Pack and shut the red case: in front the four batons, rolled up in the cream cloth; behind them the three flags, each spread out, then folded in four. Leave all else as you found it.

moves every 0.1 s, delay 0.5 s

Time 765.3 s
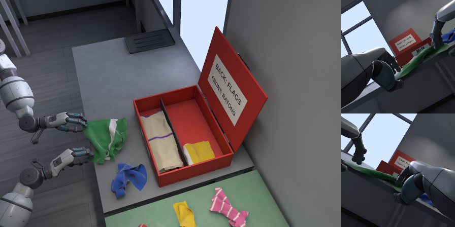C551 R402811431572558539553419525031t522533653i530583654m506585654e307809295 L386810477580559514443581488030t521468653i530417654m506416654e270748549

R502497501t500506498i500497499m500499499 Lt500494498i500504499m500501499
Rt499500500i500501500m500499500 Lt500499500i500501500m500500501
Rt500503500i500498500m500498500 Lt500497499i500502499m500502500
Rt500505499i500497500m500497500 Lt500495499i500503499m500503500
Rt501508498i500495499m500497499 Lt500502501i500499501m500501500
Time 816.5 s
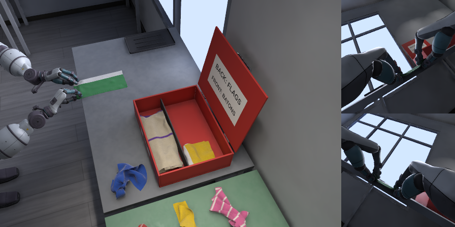C551 R370810531565550557538413533000t521545654i530565656m506565656e245822411 L360809557587550496450587503000t521453654i530434656m505437656e208784625

R507480503492498512500e562475467 L508480502499502515500e521464524
R510476504492498512500e568471472 L511475504499502515500e526458525
R514473505492497512500e570468480 L514474504499502515500e530456522
R520473507492497513500e570466490 L520473507499502515500e534453520
R525473509492498512500e568464498 L526473509499502515500
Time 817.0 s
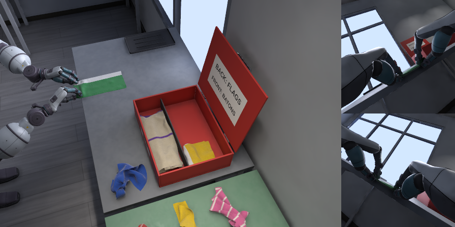C551 R371808531560559554544419539000t521546654i530565656m506564655e257818403 L361807557581559494441581503000t520453654i530435656m506437656e211779629

R520481507494498509500e548473502 L520482507499502511500
Re522486501 L509491504
hold
hold
L500499500
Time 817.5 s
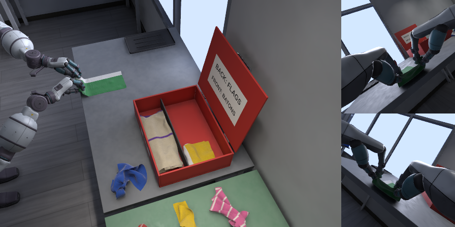C551 R378796534544577547558436550000t521546654i530565656m506564655e290803396 L369795559564576491424564504000t520453654i530435656m506437656e226758639

hold
R503500501 L503500500500500501500
R514492505497500504500 L514492504500500505500
R527483510494499509500 L528483509499501510500
R538478514492499512500 L538478513499501514500
